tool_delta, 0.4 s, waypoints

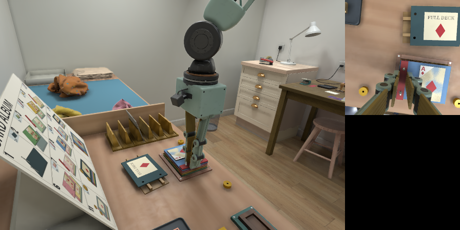R 74 364 508, -1 100 -1, -47 0 88, 16. Base. Camera 1218, 1 40 92, 100 -3 0

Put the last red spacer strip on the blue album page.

R500500501500500500515
